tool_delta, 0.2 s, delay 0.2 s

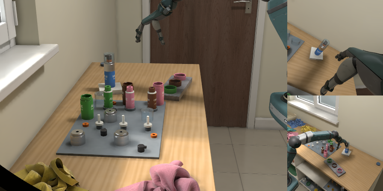R 25 389 1685, 0 100 0, -89 0 45, 96, tips 15 -12 123, 21 106 124, 4 106 125. Base. Camera 1411, 0 35 94, 100 1 0

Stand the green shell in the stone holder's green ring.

R501500500500500500500 B555506620
